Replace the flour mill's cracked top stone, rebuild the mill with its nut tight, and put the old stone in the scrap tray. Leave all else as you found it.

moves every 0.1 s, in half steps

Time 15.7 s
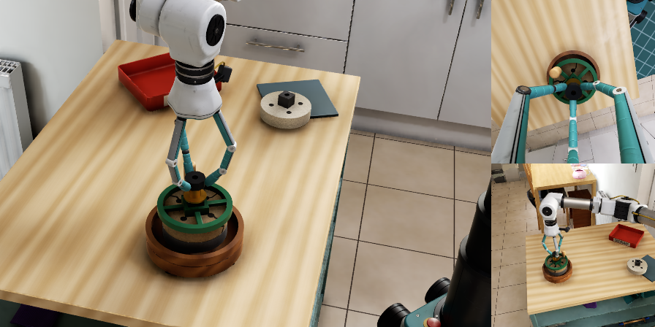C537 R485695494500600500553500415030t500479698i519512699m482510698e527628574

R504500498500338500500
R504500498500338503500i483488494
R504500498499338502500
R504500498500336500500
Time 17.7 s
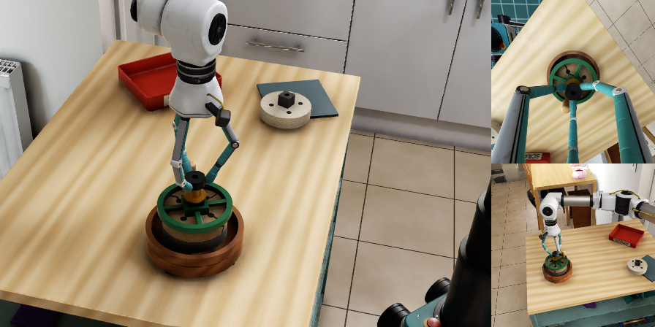C537 R485695494500600500401500485030t500479698i519511699m482511698e526621575

R503500500500344500500
R503500500500384500500
hold
R506500499502470501500
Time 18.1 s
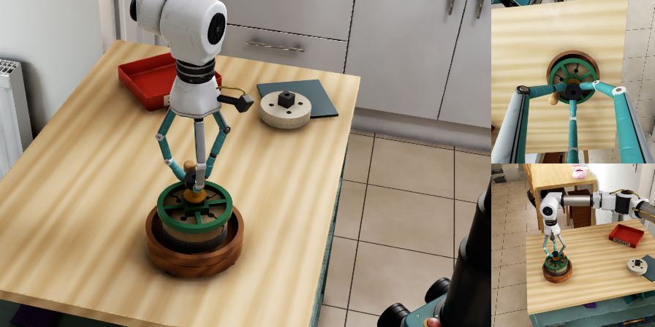C537 R485695494500600500426500432030t500479698i519511699m482510698e526620575

hold
hold
hold
R506500499500504500500t500509498i488491496m513494496
R506500499500508500500t500503499i496497499m504498499
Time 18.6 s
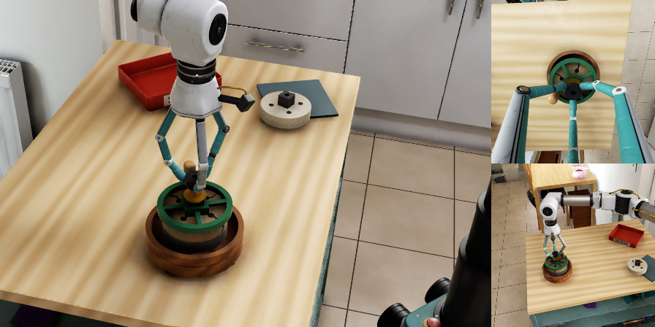C537 R485695494499600500428500430030t500479698i519511699m482511698e526620575

R506500499500512500500t500499500i501500500m499500500
R506500499500522500500t500499500i501501500m499500500
R504500498500560500500t500498500i501501500m499501500
R504500498500602500500t500498500i502501500m498501500
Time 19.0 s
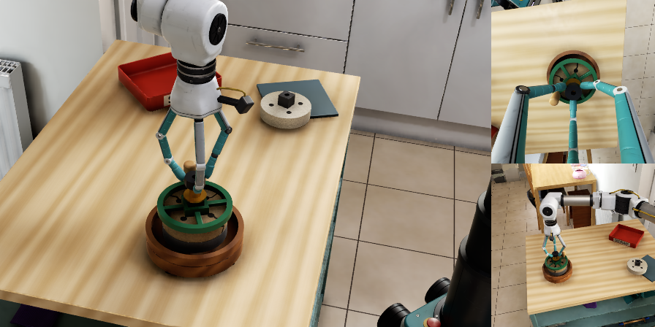C537 R485695494499600500420500440034t500477699i521512699m480512699e526620575

R504500498500636500500t500497500i502502500m497501500
R504500498500654500500
R504500498499660502500t500498500i502501500m498501500
R504500498499662502500t500498500i502501500m498501500
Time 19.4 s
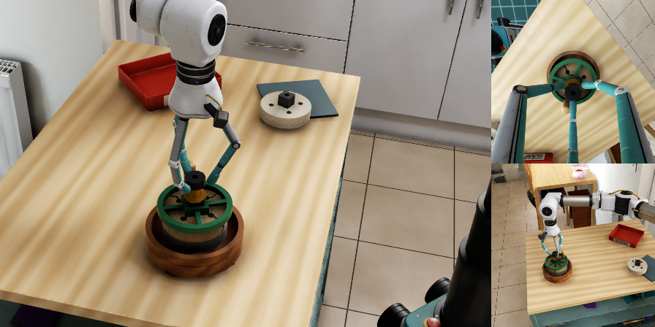C537 R485695494500600500401500510040t500474699i523514699m477513699e526621574

R506500499499662502500t500498501m498501501
R504500501500662500500t500498501
R503500500500664500500
R503500500500664500500
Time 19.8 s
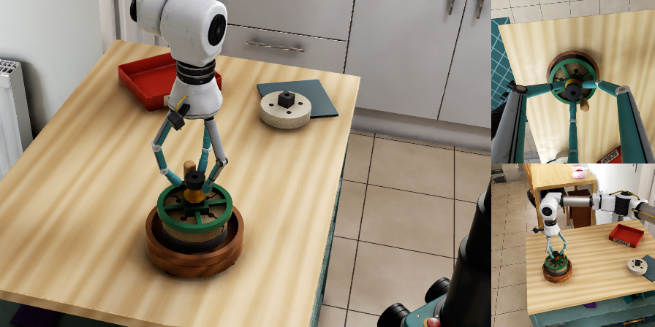C537 R485695494500600500443500582045t500471700i525514699m475514700e526622574

R504500498499664502500
R503500500499662502500
R503500500499662502500
R503498500499662502500
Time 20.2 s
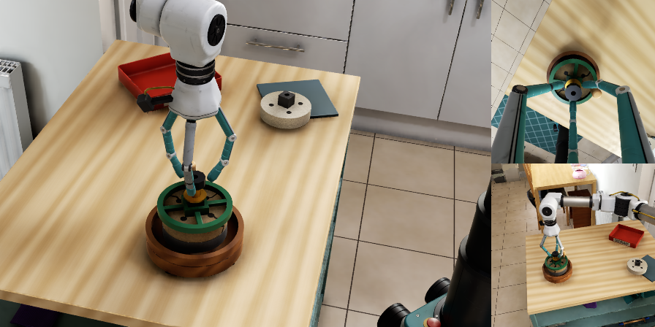C537 R485695494500600500525500597045t500471700i525514699m475514700e527623574

R503500500500664500500
R504500501500664500500
R504500501500664500500
R504500501500662500500
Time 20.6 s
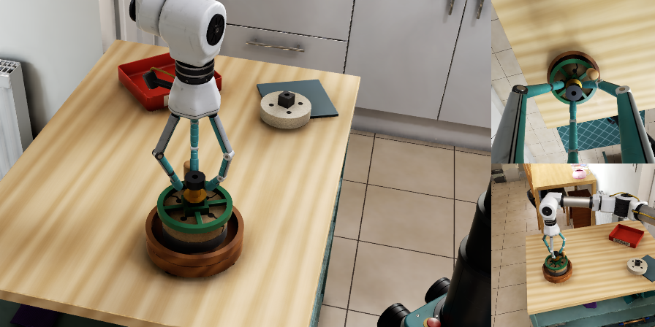C537 R485695494500600500585500553045t500471700i525514699m475514700e527624574

R504500501500662500500
R504500501500662500500
R504500501499664502500
R504500501499664502500
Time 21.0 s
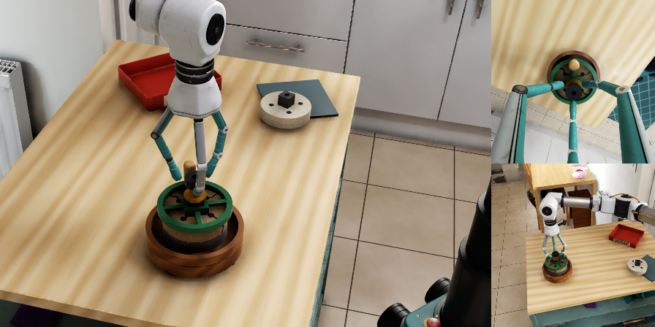C537 R485695494500600500592500461045t500471700i525514699m475514700e527625574

R506500502500664500500
R506500499500662500500e505520489
R506500499500662500500
R506500499500654500500
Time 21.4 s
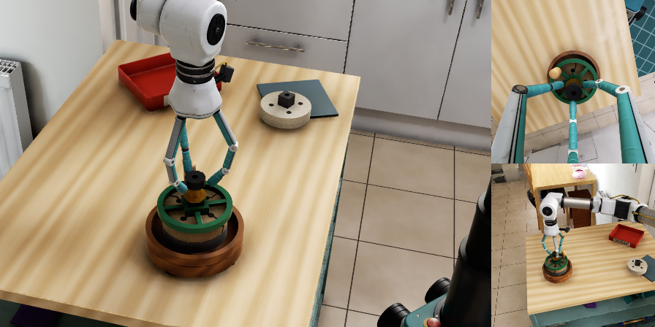C537 R485695495500600500530500405045t500471700i525514699m475514700e527627574

R506500499500616500500
hold
R506500499500530500500
hold
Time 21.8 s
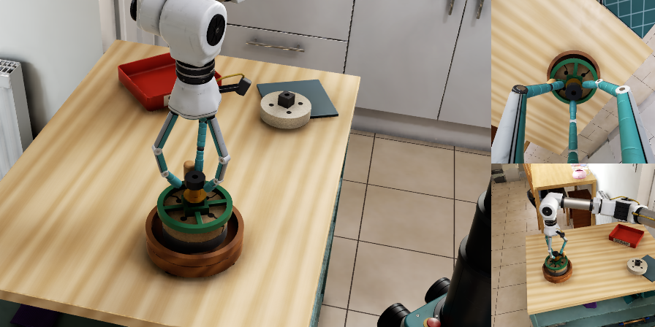C537 R485695495500600500481500402045t500471700i525514699m475514700e528629573

hold
hold
R506498499500496500500t500503500i498499500m503499500
R504498498500492500500t500508500i493496500m508496500
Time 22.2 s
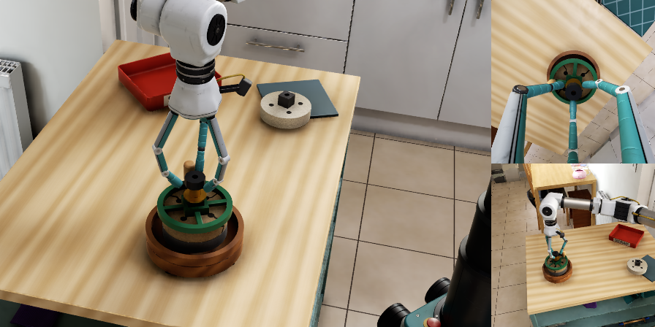C537 R485695495500600500480500402041t500473700i524514699m477514700e528629574

R504498498500486500500t500501500i499499500m502499500
R503500500500476500500t500507498i492495498m509495497
R503500500500440500500t500514496i483490494m517490494
R504500501500398500500t500522493i474485490m526485490
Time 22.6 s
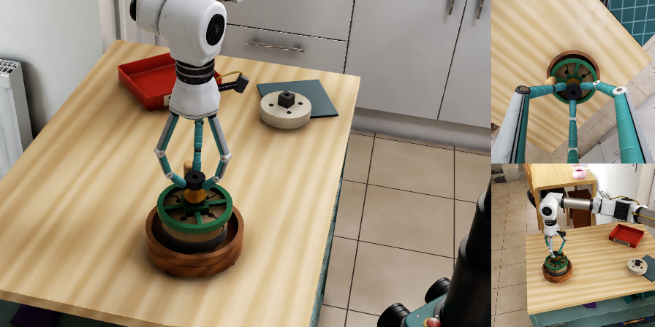C537 R485695494500600500499500400031t500479699i519512699m481510699e528628573

R503500500500364500500i475484490m526486490
R503498500500348500500t500518494
R504498498500340500500m527487490
R504498498500338500500m527488490
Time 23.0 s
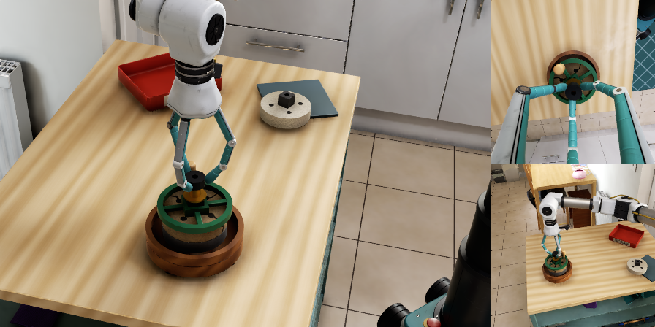C537 R485695494500600500570500428030t500480698i519512699m481510699e527627574

R504498498499338502500
R504498498500338500500
R504498498500338500500
R504498498502336501500
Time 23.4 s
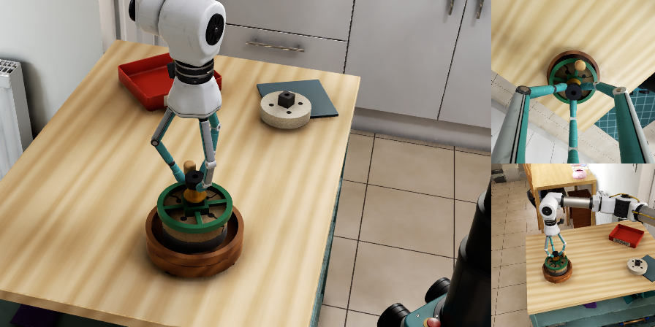C537 R485695494500600500600500495030t500480698i519512699m482511699e527625574

R504498498500336503500
R504498498499336502500
R504498498500336500500
R504498498500336500500
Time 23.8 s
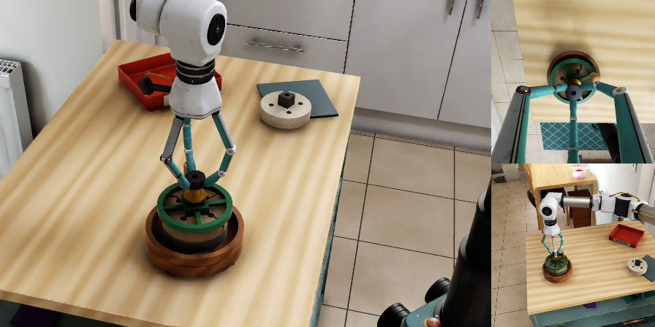C537 R485695494500600500560500580030t500480698i519512699m481511699e527624574

R506498499500338500500
R506498499500338500500
R504498501500338500500
R506498499500336500500
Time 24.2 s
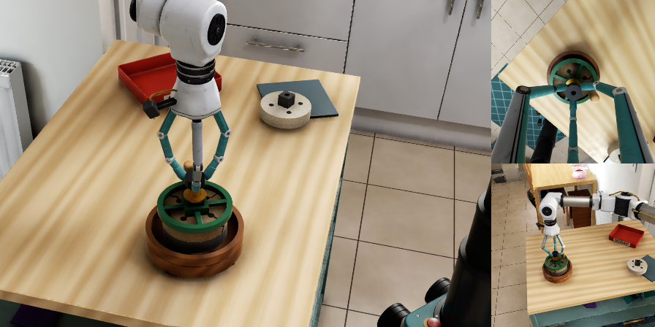C537 R485695494500600500479500598030t500480698i518512699m481511699e527622574

R504498501500336500500i476483490m527488490
R504498501500336500500
R504498501500336500500
R504498501500338500500
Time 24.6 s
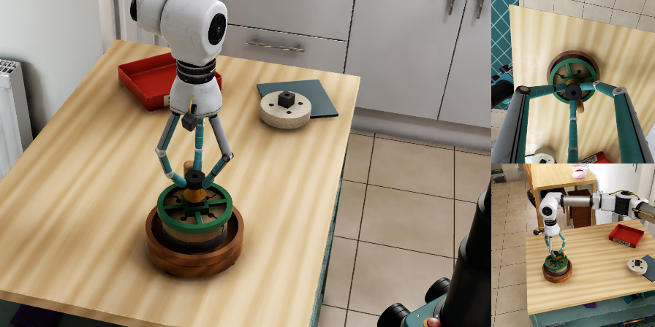C537 R485695494500600500412500547030t500480698i519511699m482511699e526621574

R503498500500338500500
R503498500500338500500
R503498500500336500500
R503498500500344500500
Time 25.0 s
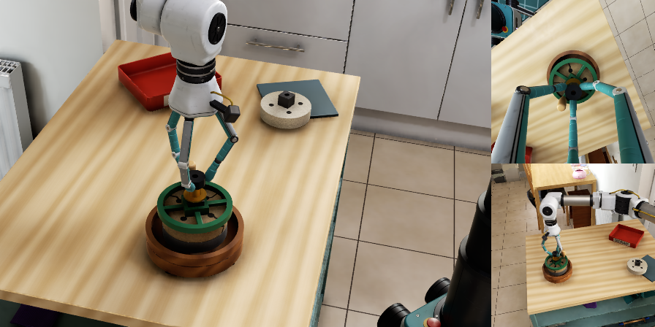C537 R485695494500600500403500475030t500479698i519511699m482511699e526620575

R504498498500384500500
R506500499500430500500
hold
hold
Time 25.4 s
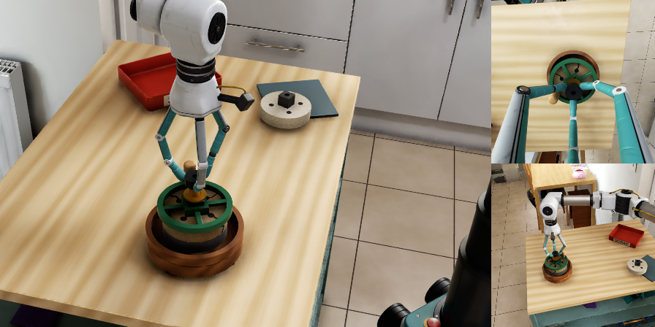C537 R485695495500600500428500431030t500479698i519511699m482511699e526620575

hold
hold
R504498498500504500500t500513496i481488493m520491493
R504498498500508500500t500504499i493496498m507497498
R504498498500514500500t500499500i501500500m499500500
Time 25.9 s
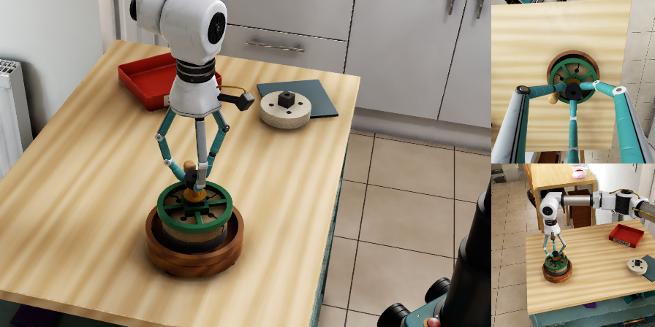C537 R485695494500600500427500431031t500479698i519511699m482511699e526620575

R506500499500524500500t500499500i501501500m499501500
R506500499500560500500t500499500i501501500m499501500
R506500499500602500500t500499500i501501500m499501500
R506500499500636500500t500497500i502502500m497501500
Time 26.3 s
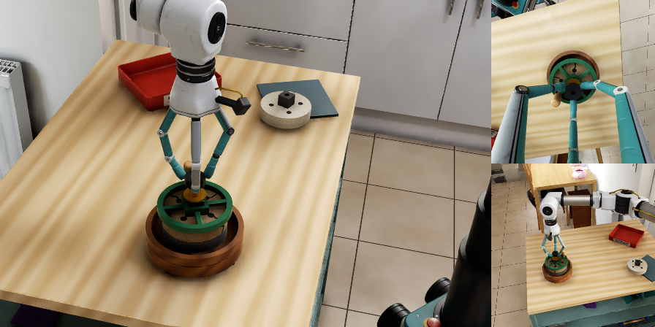C537 R485695494500600500413500452035t500476698i521512699m480513699e526620575

R504500498500654500500m497502500
R504500498500660500500t500497500i502501500m497501500
R504500498500662500500i502501500m498501500
R504500498500662500500t500498501
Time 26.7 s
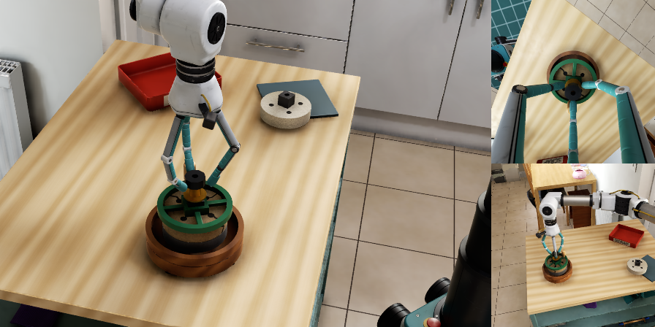C537 R485694494500600500405500531042t500473699i524514699m476514699e526621574

R504500498500664500500
R503500500500664500500
R503500500500664500500
R504500501500664500500
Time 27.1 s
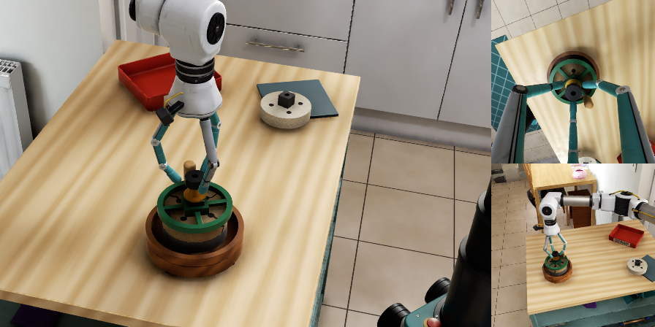C537 R485695494500600500462500592044t500471699i525514699m476514699e526622574

R504500501500662500500
R503500500500662500500
R503500500500662503500
R503500500502664501500
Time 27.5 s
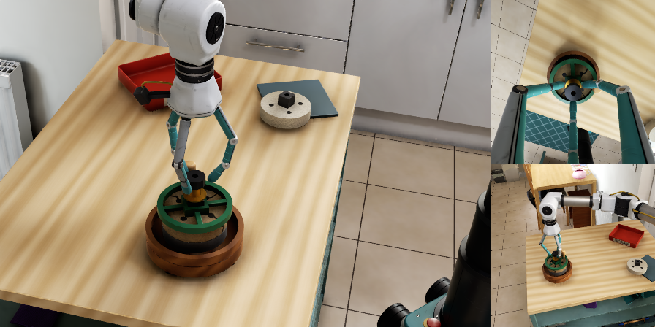C537 R485695494500600500545500589044t500471699i525514699m476514699e527623574

R506500499500664500500
R504500501500664500500
R504500501500664500500
R504500501500662500500
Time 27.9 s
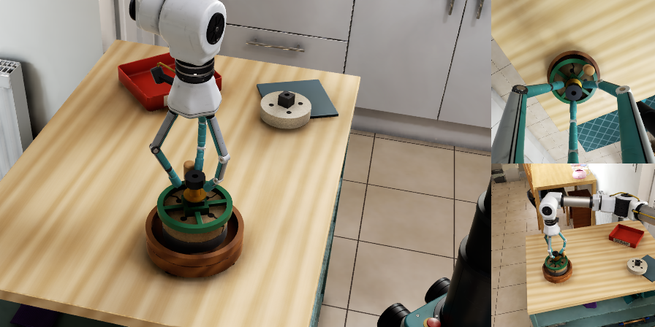C537 R485695494500600500594500534044t500471699i525514699m476514699e527624574

R504500501500662500500e504522491
R504500501500662500500
R504500501500664500500
R504500501500664500500
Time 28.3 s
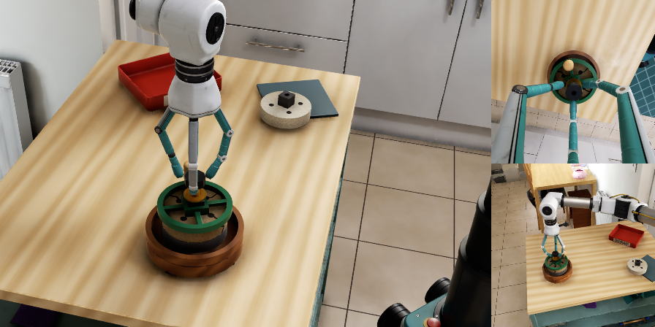C537 R485695494500600500581500442044t500471699i525514699m476514699e527626574

R506500499500664500500
R506498499499664502500
R507500500500654500500
R506500499500614500500
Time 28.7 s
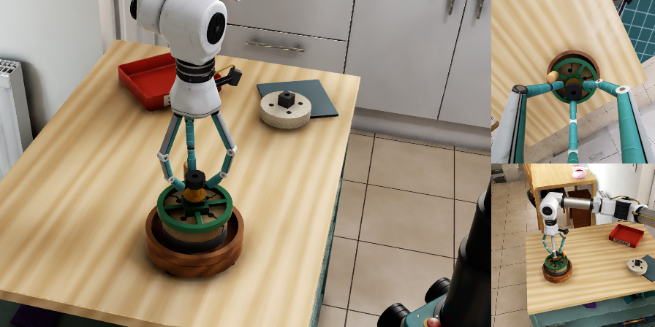C537 R485695494500600500509500400044t500471699i525514699m476514699e528628574

R506500499500568500500
hold
hold
hold
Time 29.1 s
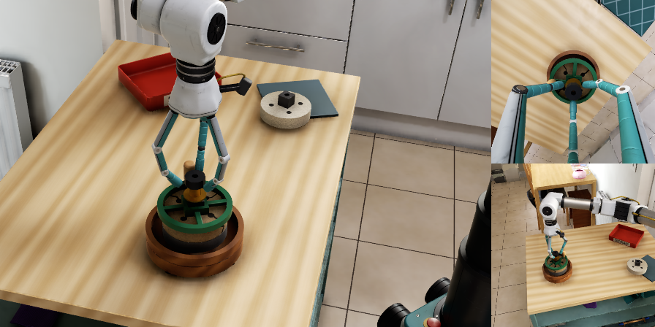C537 R485695494500600500479500402044t500471699i525514699m476514699e528629574

hold
R503500500500496500500t500503500i498499500m502499500
R503500500500492500500t500508500i494496500m506496500
R503500500500488500500t500502500i499499500m501499500
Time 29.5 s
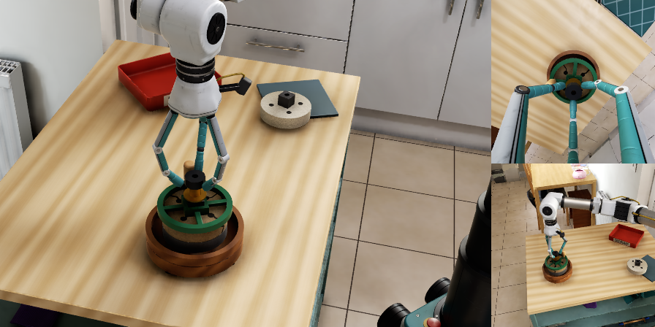C537 R485695494500600500481500402035t500477700i521512699m479512699e528629574

R506500499500476500500t500506498i493495498m507495498
R504500501500440500500t500513496i484491495m516491495
R503498500502398501500t500520494i475486491m524486491
R503498500502364501500t500519494i477485491m524487491
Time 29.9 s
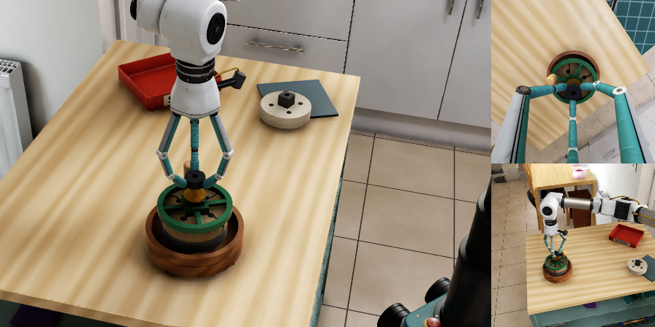C537 R485695495500600500515500401029t500480698i518512698m481510698e528628574

R503498500502346501500t500512497i484489495m517492495
R503498500500340500500i484488495
R503498500500338500500
R503498500500338500500i484488494m518491494
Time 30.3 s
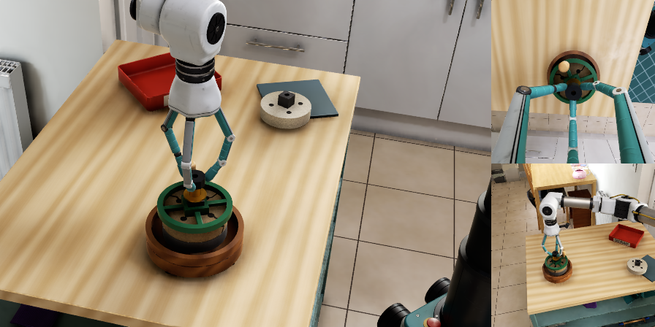C537 R485695494500600500583500445030t500480698i518512699m481510699e527626574

R504498498500336500500
R504498498502336501500
R504498498502336501500
R504498498502336501500m518492494
